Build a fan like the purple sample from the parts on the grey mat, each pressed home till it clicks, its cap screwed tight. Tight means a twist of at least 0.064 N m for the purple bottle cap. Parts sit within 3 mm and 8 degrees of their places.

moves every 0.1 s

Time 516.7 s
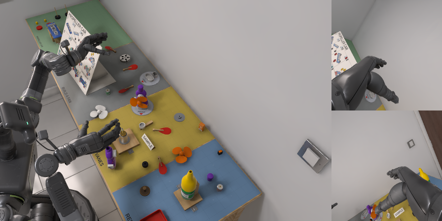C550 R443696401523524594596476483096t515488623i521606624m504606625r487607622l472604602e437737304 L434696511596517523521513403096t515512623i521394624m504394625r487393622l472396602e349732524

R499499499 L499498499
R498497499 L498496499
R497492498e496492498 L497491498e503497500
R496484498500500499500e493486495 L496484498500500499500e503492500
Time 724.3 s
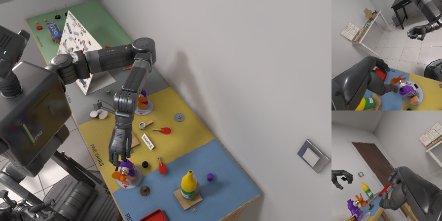C550 R396765353592496538533459415020t517522606i517572608m506544574r490541566l479539559e323733300 L456731390500600500521500598038t515480625i523427625m506427625r490460566l478461560e478688489

L510490527500484500500
L531494530500478500500
L549500525500476500500
L557506517500478500500
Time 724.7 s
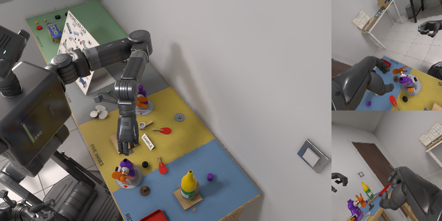C550 R396765354592496538533459415020t517522606i517572608m506544574r490541566l479539559e323733300 L464728400500600500496500600038t515480625i523427625m506427625r490460566l478461560e473687501

L559512509500481500500
L559516505500483500500e498504504
L559519503500484500500
L559520502500486499500
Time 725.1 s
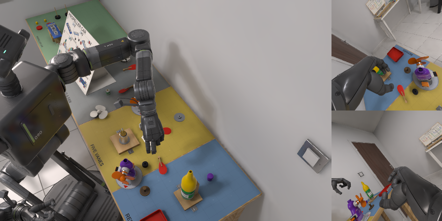C550 R396765353592496538533459415020t517522606i517572608m506544574r490541566l479539559e323733300 L484733402499600500475500597038t515480625i523427625m506427625r490460566l478461560e472689504

L556522500501487499500
L556523498500488499500
L555525496500488500500
L555527496500489500500e509508480
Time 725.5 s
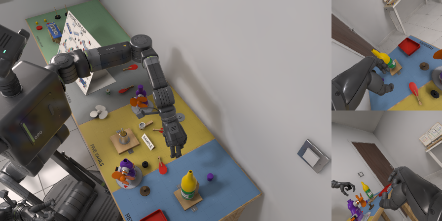C550 R396765353592496538533459415020t517522606i517572608m506544574r490541566l479539559e323733300 L508742402499600500457500590038t515480625i523427625m506427625r490460566l478461560e474694499

L553529494500490499500
L552530493500491499500
L551531492500492499500
L549533491500492499500
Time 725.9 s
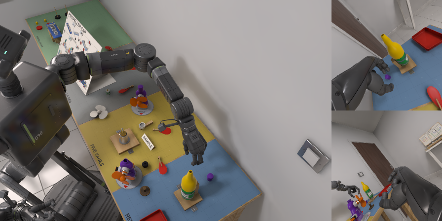C550 R396765353592496538533459415020t517522606i517572608m506544574r490541566l479539559e323733300 L528754400499600500446499584038t515480625i523427625m506427625r490460566l478461560e478698488

L548535490500493499500
L545535489499494499500
L537530490499496499500
L527523492500497499500
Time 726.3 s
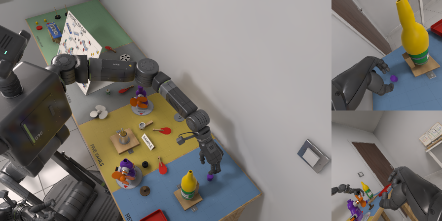C550 R397765353592496538533459415020t517522606i517572608m506544574r490541566l479539559e323733300 L545767396499600500439500579038t515480625i523427625m506427625r490460566l478461560e480706473

L515513495500498499500
hold
hold
hold
